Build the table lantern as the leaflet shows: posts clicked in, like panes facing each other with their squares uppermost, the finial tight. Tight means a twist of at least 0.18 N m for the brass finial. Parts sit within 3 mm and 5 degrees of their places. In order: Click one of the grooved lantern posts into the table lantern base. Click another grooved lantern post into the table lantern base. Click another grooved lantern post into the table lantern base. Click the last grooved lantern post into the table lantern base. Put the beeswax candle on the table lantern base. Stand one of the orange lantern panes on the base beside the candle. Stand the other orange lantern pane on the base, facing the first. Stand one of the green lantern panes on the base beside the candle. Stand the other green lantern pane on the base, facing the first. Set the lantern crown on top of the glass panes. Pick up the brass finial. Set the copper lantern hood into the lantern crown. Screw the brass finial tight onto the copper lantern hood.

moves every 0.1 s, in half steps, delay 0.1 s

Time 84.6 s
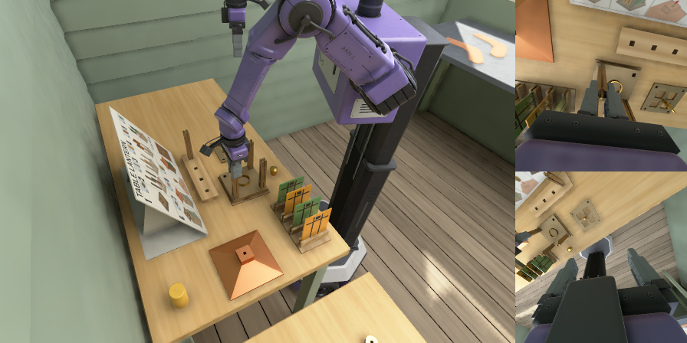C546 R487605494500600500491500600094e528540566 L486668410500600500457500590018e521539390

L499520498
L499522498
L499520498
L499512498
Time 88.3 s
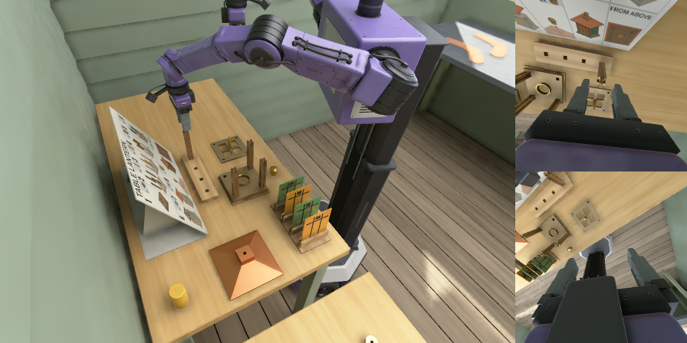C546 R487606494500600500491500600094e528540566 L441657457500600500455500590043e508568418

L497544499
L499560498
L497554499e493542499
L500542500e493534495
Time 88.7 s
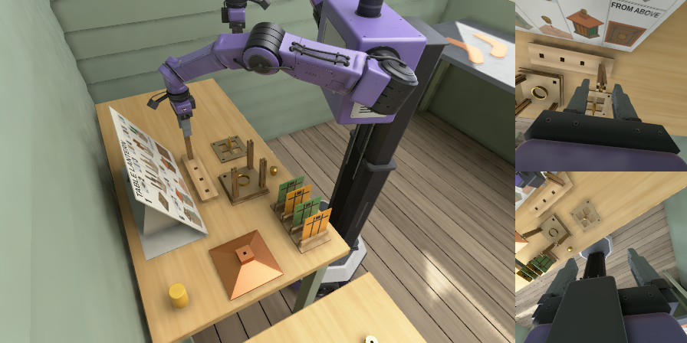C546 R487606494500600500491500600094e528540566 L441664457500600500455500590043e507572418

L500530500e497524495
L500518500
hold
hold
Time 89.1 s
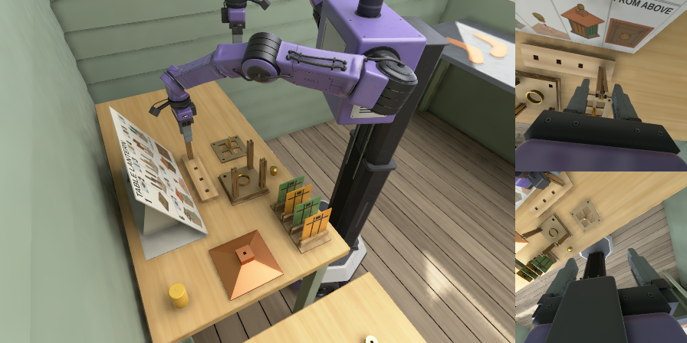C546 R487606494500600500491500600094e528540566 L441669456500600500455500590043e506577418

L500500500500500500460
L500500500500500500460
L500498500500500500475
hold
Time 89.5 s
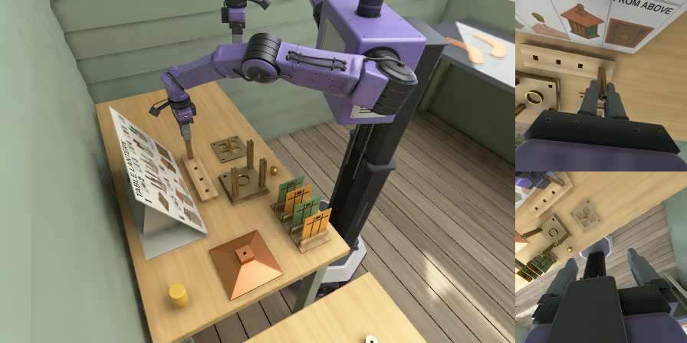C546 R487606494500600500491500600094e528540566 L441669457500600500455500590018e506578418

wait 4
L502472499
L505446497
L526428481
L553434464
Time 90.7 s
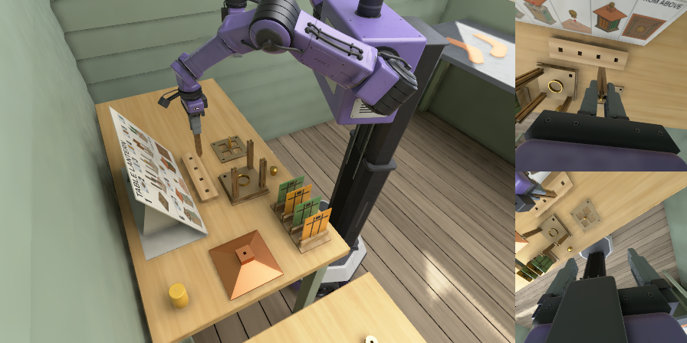C546 R487606494500600500491500600094e528540566 L454656447499600500456499590018e511555409

L591510437501502497500
L583516444
L570518453
L558518460
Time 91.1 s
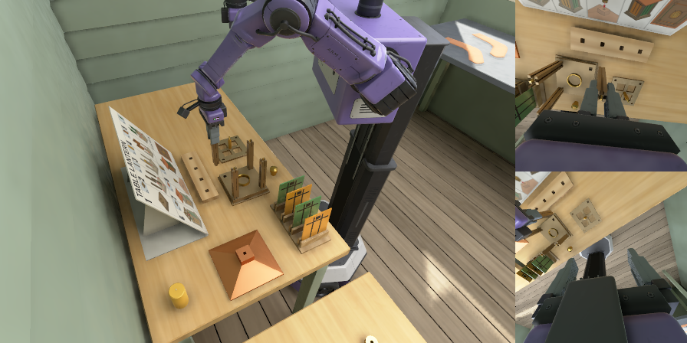C546 R487606494500600500491500600094e528540566 L470657437499600501457499590018e517544401

L534512475
L517506489
hold
hold
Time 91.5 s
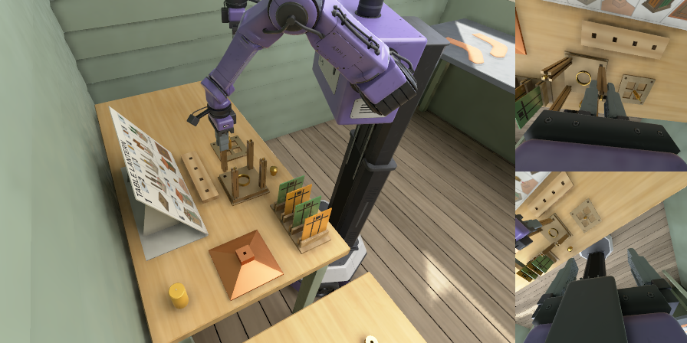C546 R487606494500600500491500600094e528540566 L476659433500600500457499590018e519541399

hold
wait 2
L499510498
L497522499
L497528499
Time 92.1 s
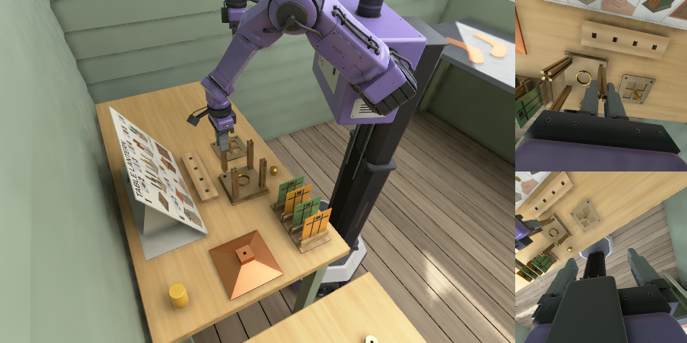C546 R487606494500600500491500600094e528540566 L476660433500600500457500590018e519541399

L498526501
L500520500
L500518500
L502516499
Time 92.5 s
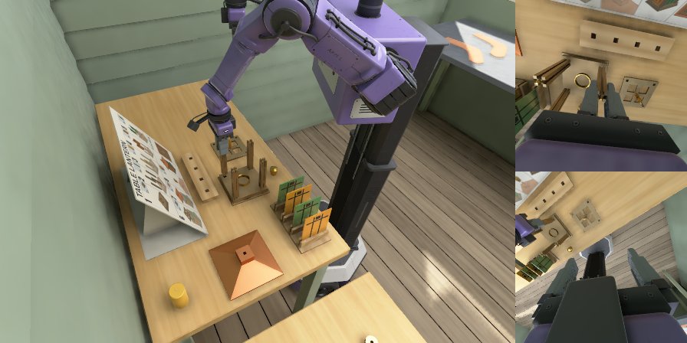C546 R486606494500600500491500600094e528540566 L475664433500600500457500590018e516544400

L500516500
L500510500
hold
hold
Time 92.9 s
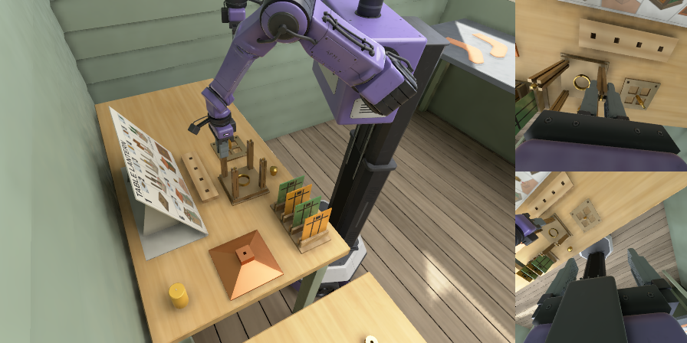C546 R487606494500600500491500600094e528540566 L475667433500600500457500590018e515546401

hold
L500506500
L500514500
L500520500
L500522500
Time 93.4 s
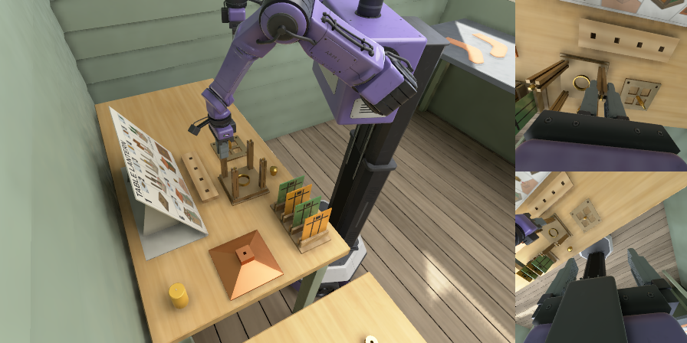C546 R487605494500600500491500600094e528540566 L475668433500600500457500590018e515546401

hold
hold
L499512498
L499504498
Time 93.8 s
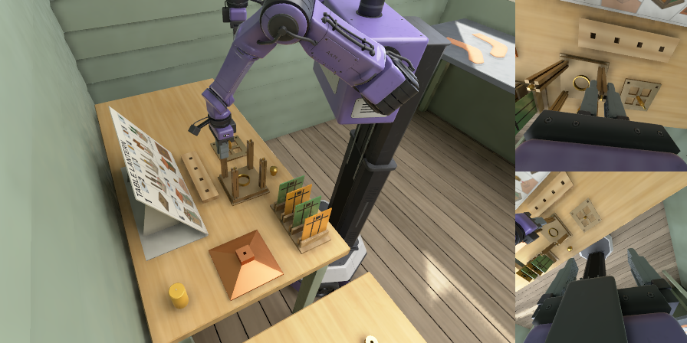C546 R487605494500600500491500600094e528540566 L475668433500600500457500590018e514547401

L499498498
L500494500
hold
L500492500
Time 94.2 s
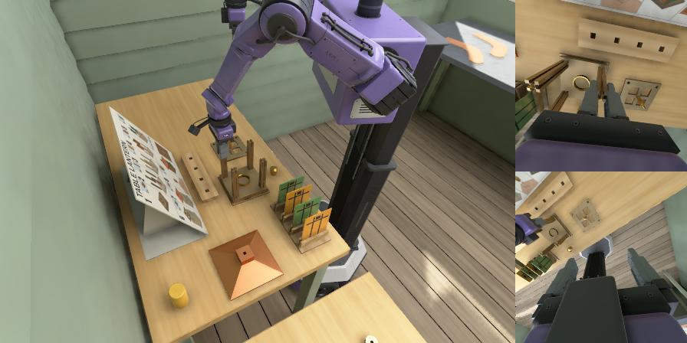C546 R486606494500600500492500600094e528540566 L475668433500600500457500590018e515546401

hold
hold
L500494500500500500519
hold
L502494499
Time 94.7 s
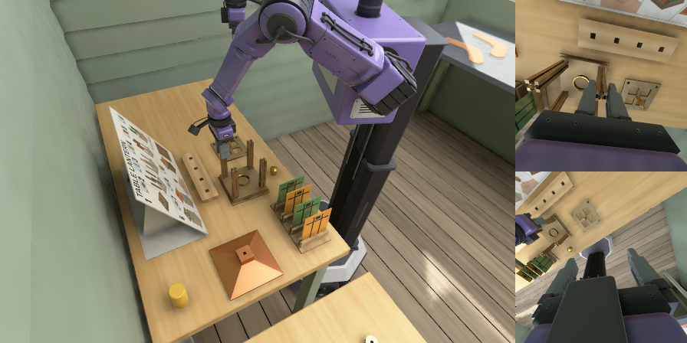C546 R486605494500600500492500600094e528540566 L475668433500600500457500590036e515546401

hold
L502488499
L500462500
L502438483500498500500
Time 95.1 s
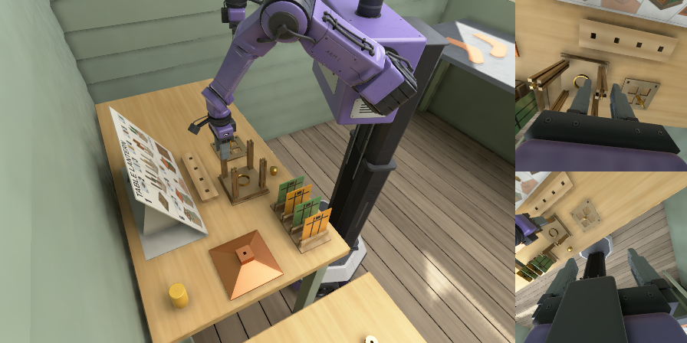C546 R486606494500600500491500600094e528540566 L475666433500600500457500590037e515545401

L508424452500492500500
L513434415500488500530
L513456390500484500500
L512484375499484498500
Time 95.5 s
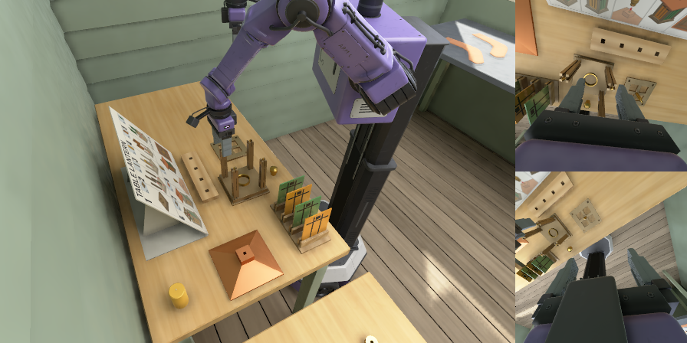C546 R487606494500600500491500600094e528540566 L477654424499600500453499588067e522537394

L506504369499484498500
L504516368499484498500
L499520368499484498500
L494522371500484500500
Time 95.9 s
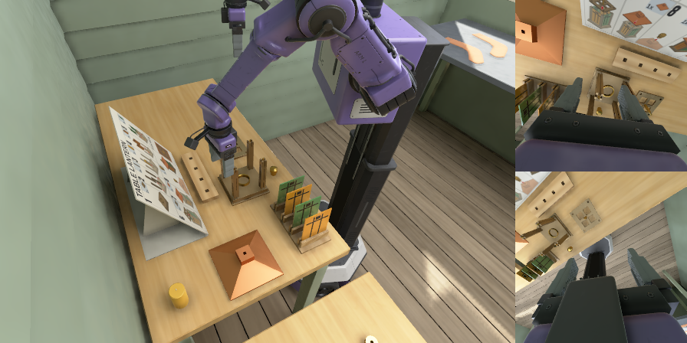C546 R487606494500600500491500600094e528540566 L478655401500600500444500583067e527536380

L488522370498482501500
L482524371498482501500
L476522372497482499500
L471524375499484498500
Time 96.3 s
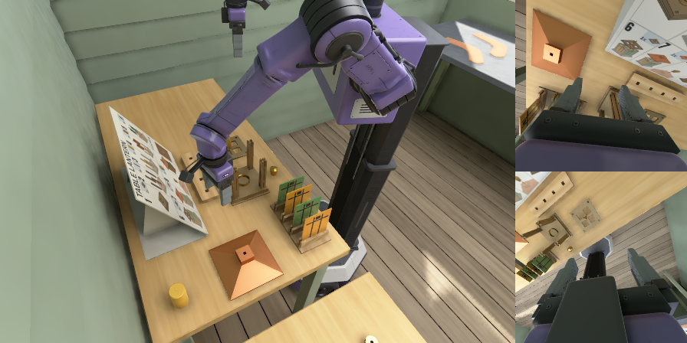C546 R487605494500600500491500600094e528540566 L476658378500600500436499577067e530540368

L467526377500484500500
L464532379498484501500
L458536381498484501500
L454540386498484501500
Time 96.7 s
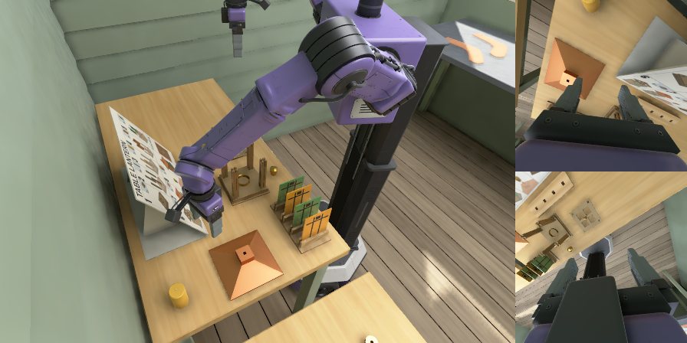C546 R487605494500600500491500600094e528540566 L470663357500600500429500570067e530548358

L449544389498484501500
L447544394498484501500
L447542402499484503500
L449536414499486503500
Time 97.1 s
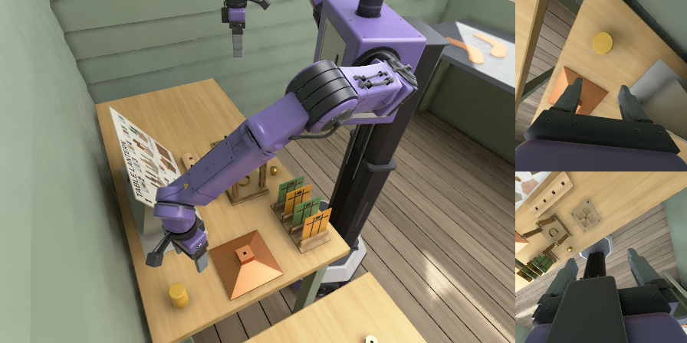C546 R487606494500600500491500600094e528540566 L462671337501600500422501563067e526562353

L455532429499488503500
L466522450499492503500
L479512475
hold
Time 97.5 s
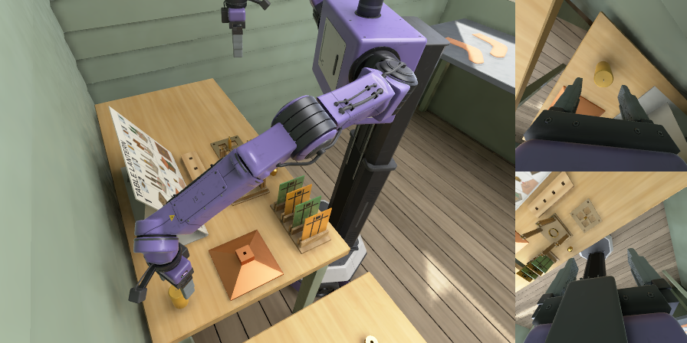C546 R486606494500600500491500600094e528540566 L455676324501600500418500557067e522578353

hold
hold
hold
hold
hold
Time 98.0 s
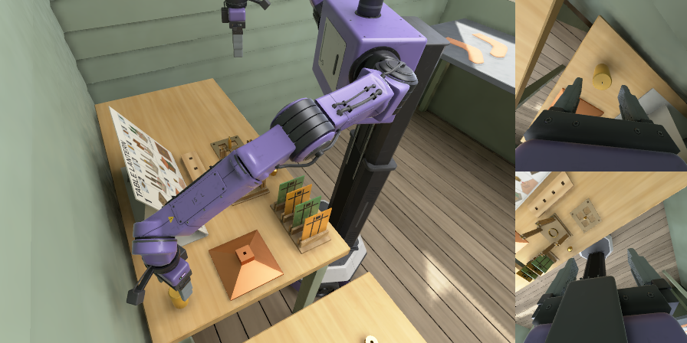C546 R487606494500600500491500600094e528540566 L454676324500600500418500557067e521580353

L498500501
hold
L498500501
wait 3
L500526500
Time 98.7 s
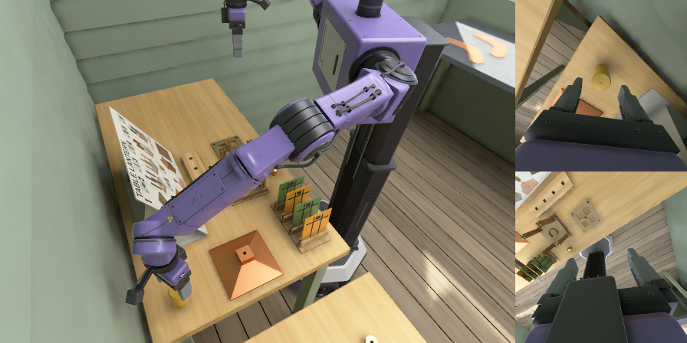C546 R487606494500600500491500600094e528540566 L454677324500600500418500557067e521580354

L498550501
L500560500
L500548500
L500528500500500500500
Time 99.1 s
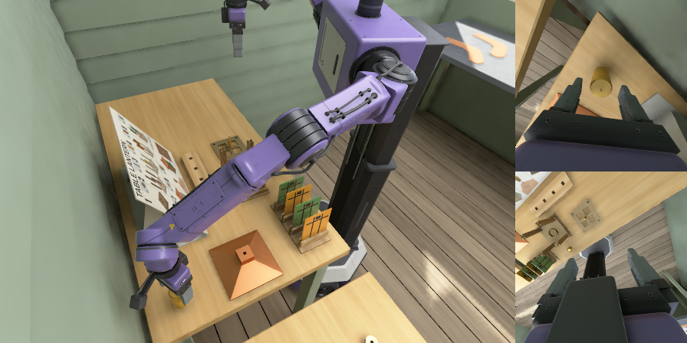C546 R487606494500600500491500600094e528540566 L454684324500600500418500557067e520586355

hold
hold
L500498500500500500460
L500498500500500500460
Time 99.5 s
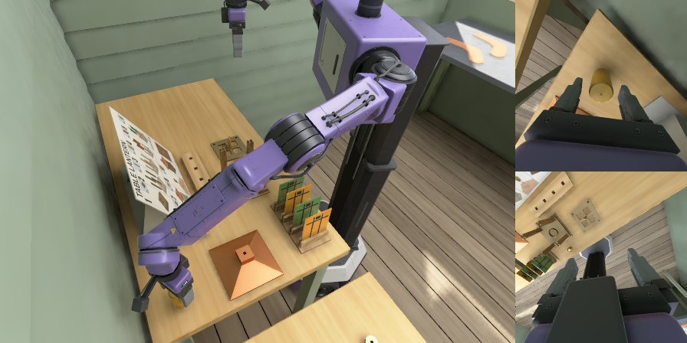C546 R487605494500600500491500600094e528540566 L454687325500600500418500557064e519589356

L500500500500500500460
L500500500500500500490
L500500500500500500490
L500500500500500500490
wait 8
L506466515500502500500
L515434535500506500500
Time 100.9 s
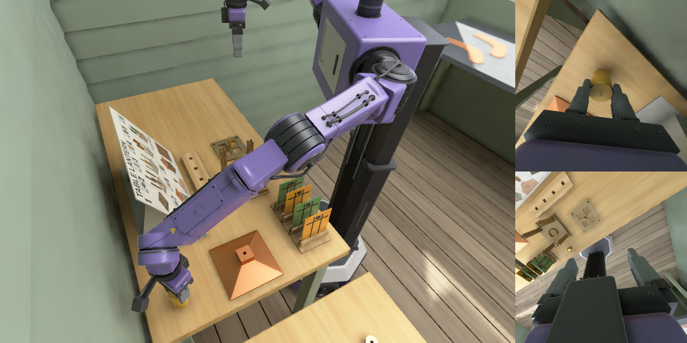C546 R487606494500600500491500600094e528540566 L454687325500600500418500557039e519589356

L525410566500512500500
L537412589500516500500
L543416604499518498500
L544420610501518497500
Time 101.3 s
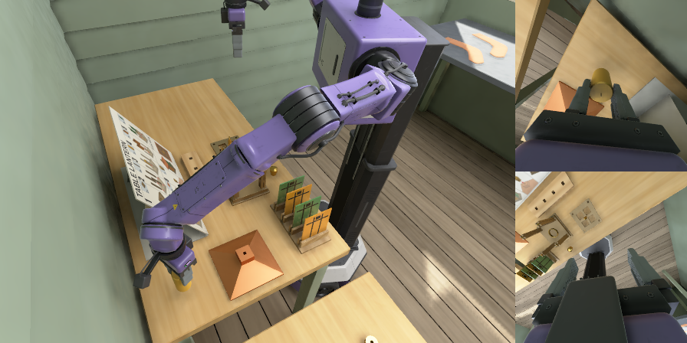C546 R487606494500600500492500600094e528540566 L457674334499600500421500562039e523570353

L544422610501516497500
L544424610501516497500
L545426612501516497500
L545430617501518497500
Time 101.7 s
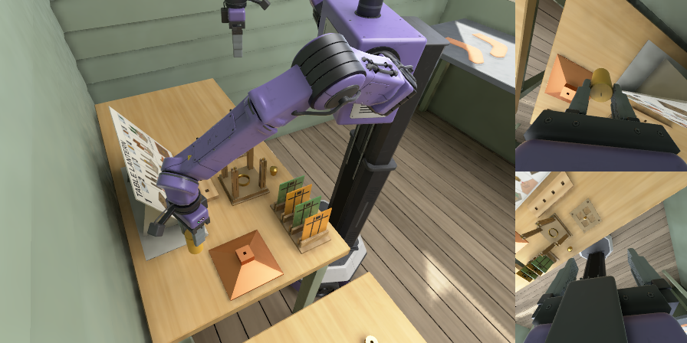C546 R486606494500600500492500600094e528540566 L464661353499600499428500569039e529552357

L546438618502518499500e528428547
L548446622502518499500e525434550
L549452624501518497500
L548456626501518497500
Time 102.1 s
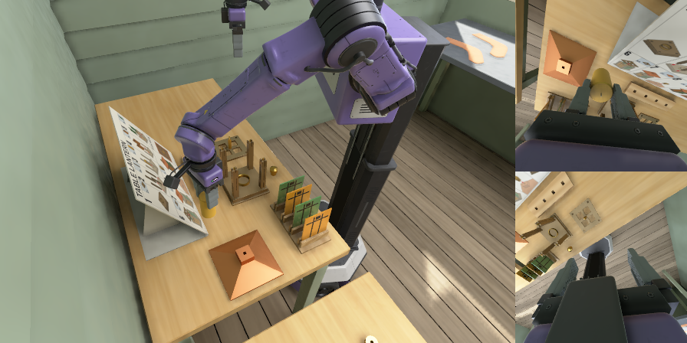C546 R487606494500600500491500600094e528540566 L472650373499600500436500577039e534538365

L548458626501518497500
L548460626502518499500
L551466627500516500500
L551476627500516500500
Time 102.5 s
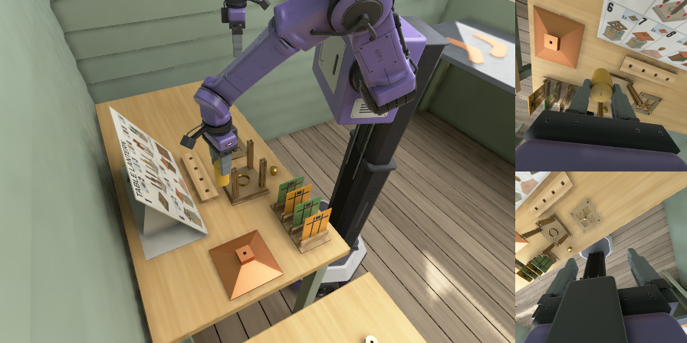C546 R487606494500600500491500600094e528540566 L480642395500600500444500583039e538530374

L549492624500516500500
L544506615502516499500
L538516600502514499500
L532518580502512499500
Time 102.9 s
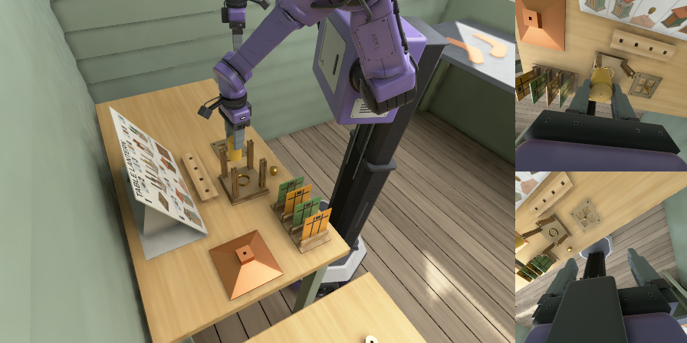C546 R487606494500600500491500600094e528540566 L488640416499600499452500588039e538525385

L520514550
hold
L503502505
hold
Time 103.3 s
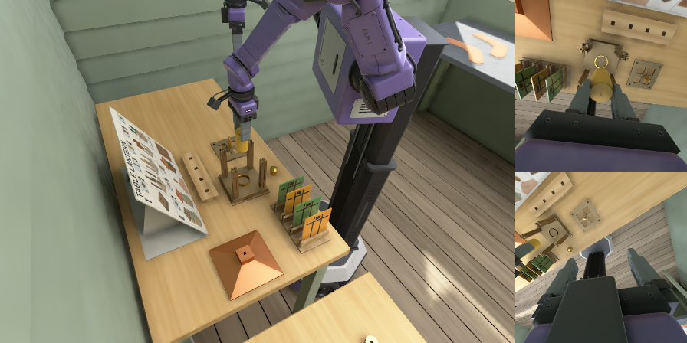C546 R487606494500600500491500600094e528540566 L492642427500600500457500590039e536525391

hold
hold
hold
L500524500
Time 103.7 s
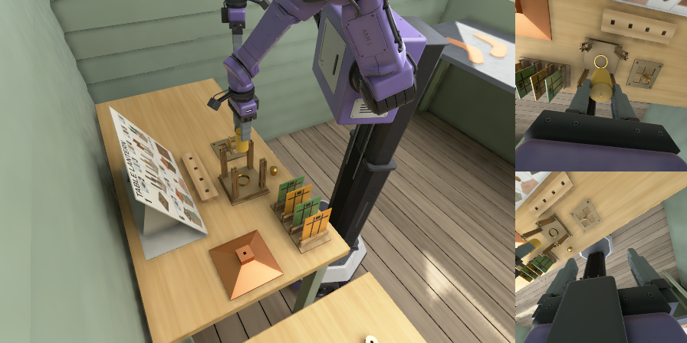C546 R487606494500600500491500600094e528540566 L492642427500600500457500590039e536525391

L502552499
L501584497
L499598498
L500604500
